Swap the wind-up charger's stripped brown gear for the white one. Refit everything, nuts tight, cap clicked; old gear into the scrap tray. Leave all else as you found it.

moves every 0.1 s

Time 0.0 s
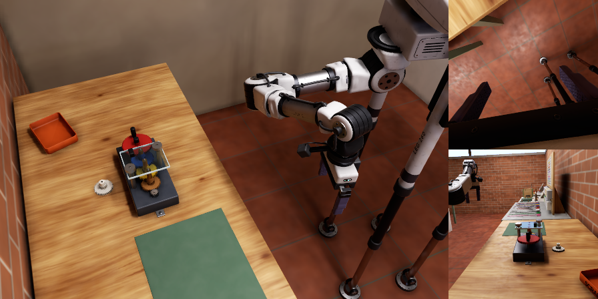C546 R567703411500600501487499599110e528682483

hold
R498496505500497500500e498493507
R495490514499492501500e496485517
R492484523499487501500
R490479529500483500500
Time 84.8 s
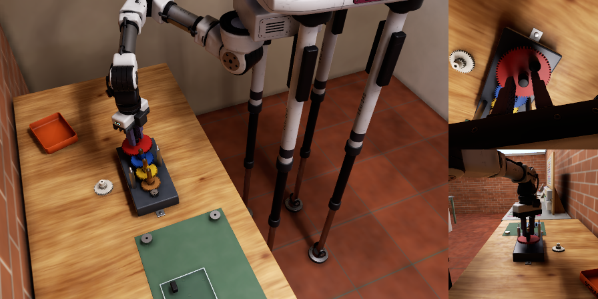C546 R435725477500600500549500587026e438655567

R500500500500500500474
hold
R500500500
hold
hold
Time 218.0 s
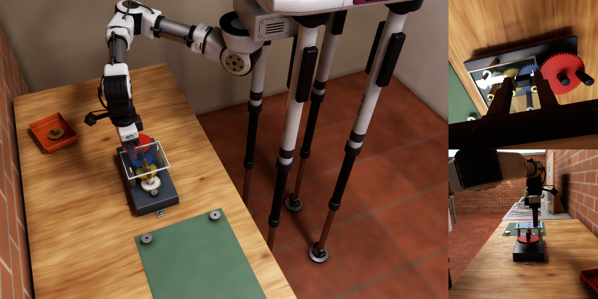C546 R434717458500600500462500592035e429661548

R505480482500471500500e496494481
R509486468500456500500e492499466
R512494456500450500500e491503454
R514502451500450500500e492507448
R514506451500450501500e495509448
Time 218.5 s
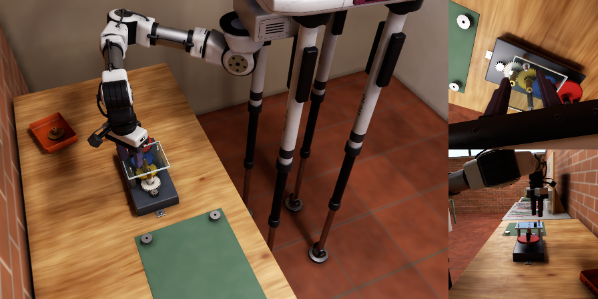C546 R439712441500600500410500544041e426661530

R513509453500452501500e498510449
R513515453500457500500e501512450
R513520455500457500500e503515454
R512526458500452500500e505518457
R511528461499449500500e506519463
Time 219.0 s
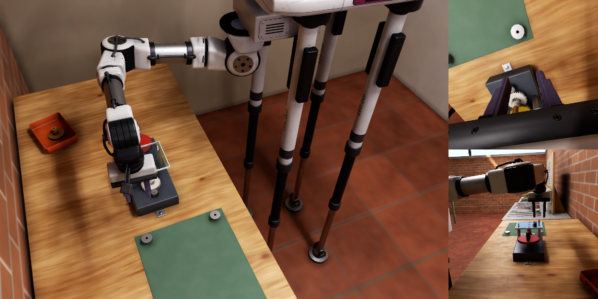C546 R446720417500600501407501463041e426668505

R510531462499449500500e508518464
R508530469499455501500e508517470
R505528481499465501500e505515483
R502520491499478500500e502510493
R500510497
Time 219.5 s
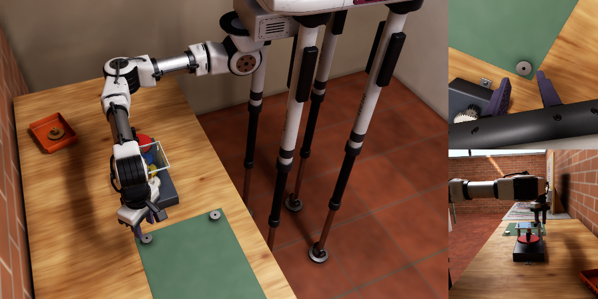C546 R449735404500600500454500411041e429676492

hold
hold
hold
R500514501500500500500
R500527501
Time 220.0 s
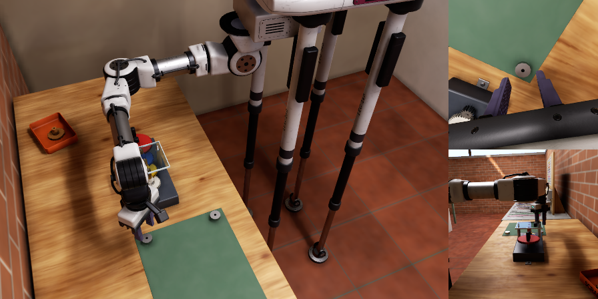C546 R449737404500600500455500411041e429677492

R500529500
R500521500
R501511500
hold
R500500500
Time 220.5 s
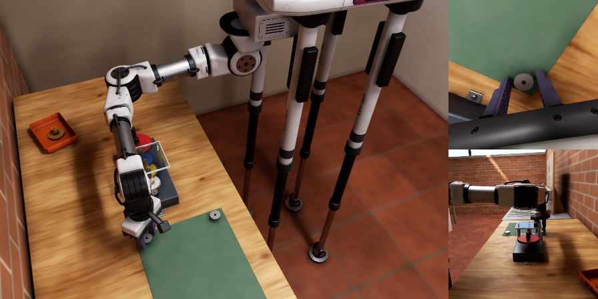C546 R449746404500600500455500411041e430683492

R500500500500500500460
hold
hold
hold
hold
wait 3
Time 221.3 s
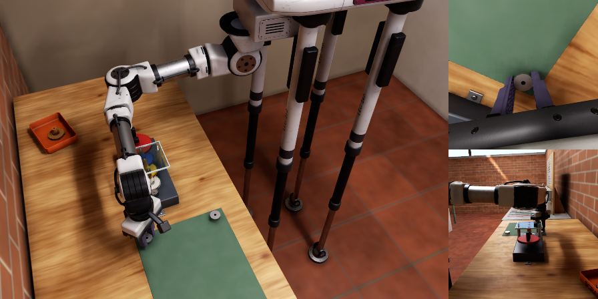C546 R449746404500600500455500411027e430683492

R499486503500489500500e498489504
R497471508500478500500e496482509
R493461518500467500500e493479518
R490461529500459500500
R488462535500452501500e491481536
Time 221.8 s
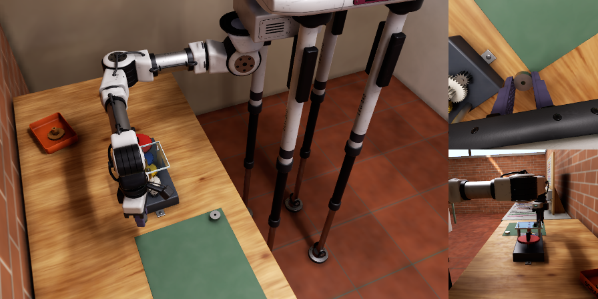C546 R446731413500600499506499400027e427675499

R488464537500448501500e493482536
R487464538501447500500e495483536
R486465539501447500500e496489539
R486468540501449500500e498490538
R486473541501452500500e499496539
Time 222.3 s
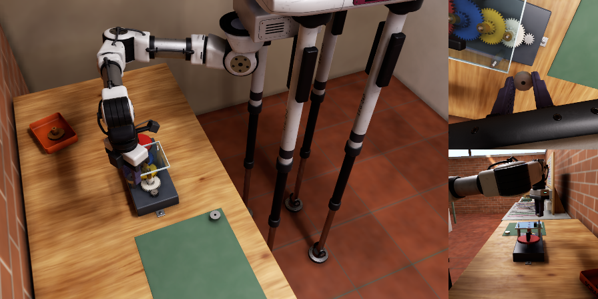C546 R440713433500600500584500446027e424668519

R488486537501455500500e500502536
R490499530501460500500e501506529
R494509517500473500500
R497511506500486500500
R500508501
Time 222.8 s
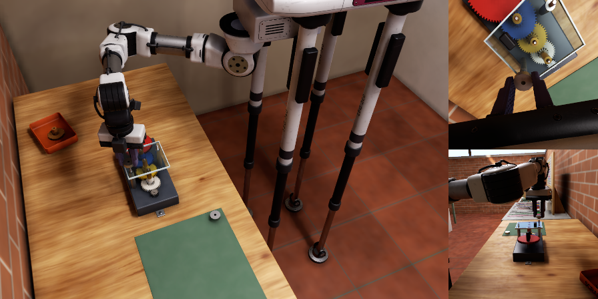C546 R436714444500600500600500493027e425671532

hold
hold
hold
R499501499
R499502499
R500503499
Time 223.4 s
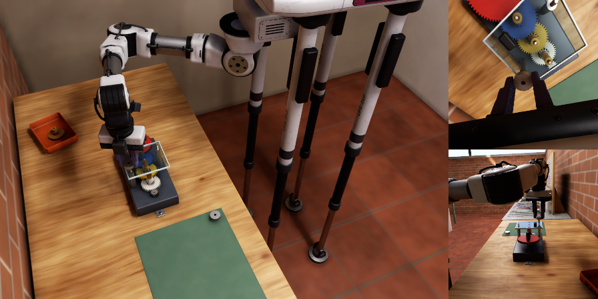C546 R436715444500600500600500493027e425671532

R500504499
R500505500
R500505500
R500505500
R500505500
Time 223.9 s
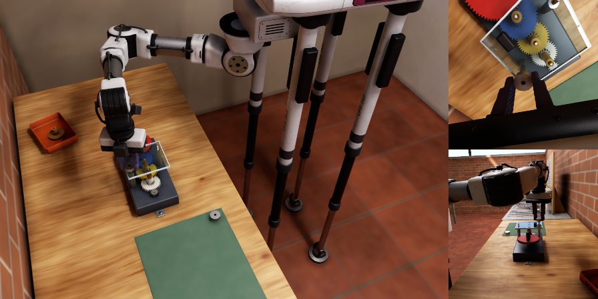C546 R436717443500600500600500493027e425673532

R500504500
R500502500
hold
hold
R500501500500524500500
R500501499500549500500e500495500
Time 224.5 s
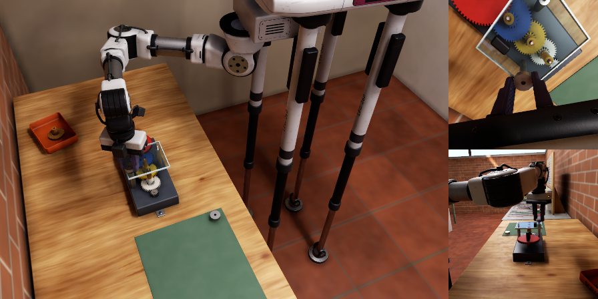C546 R436718444500600500596500471027e425673532

R500501499500561500500
R500501499499561500500e501491501
R500501499499561500500
R500501499499562500500
R500501499499562500500e500494501
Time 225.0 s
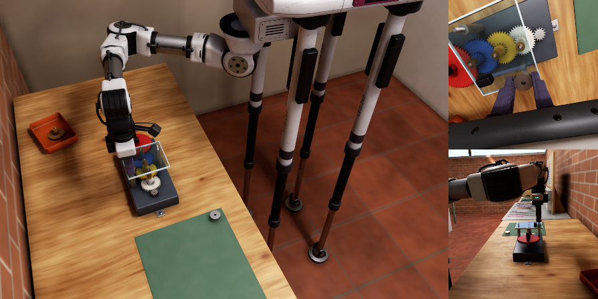C546 R436718443500600500517500401027e425670532

R500501499499561500500e501490501
R500501499499561500500
R500501499499562499500e501493500
R500501499499562500500
R500501499499561500500e501491502
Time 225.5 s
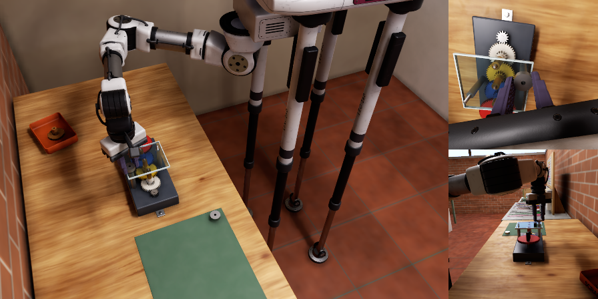C546 R436718443500600501420500440027e425665532

R500501499499561500500
R500501499499561500500e501492503
R500502499499561500500e502489501
R500502499499562500500
R500502499499562500500e502490502
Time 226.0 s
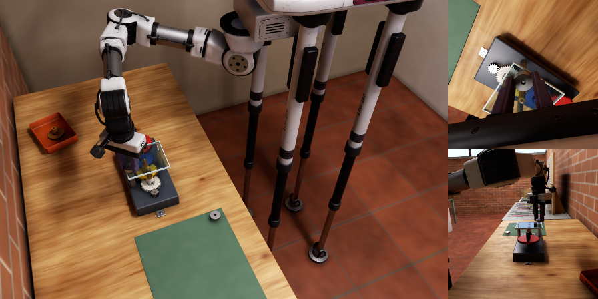C546 R436718443500600501411500545027e426660532

R500502499499561500500
R500502499499561500500e503487501
R500502499499561500500
R500502500499562500500
R500502500499562500500e503488502
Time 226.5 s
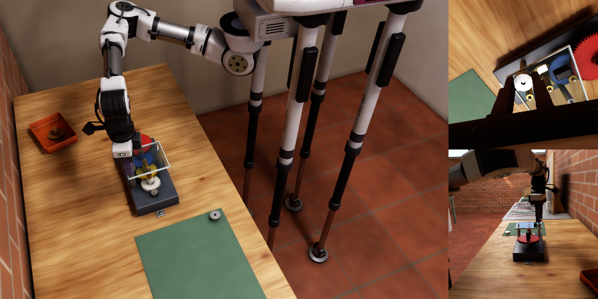C546 R436718443500600500500500600027e427655533

R500502500499561500500
R501502499499561500500e505483500
R501502499499561500500
R501502499500557500511e505484499
R501502499500537500500
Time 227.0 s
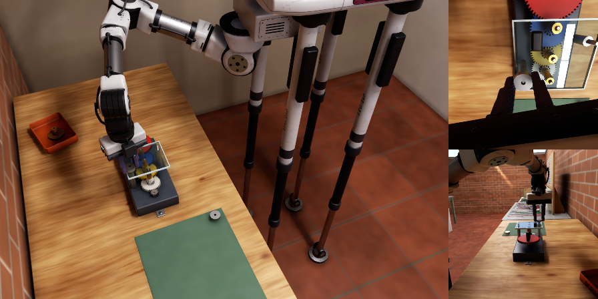C546 R436718444500600501586499550027e430646532

R501502499499515501500
hold
hold
hold
hold
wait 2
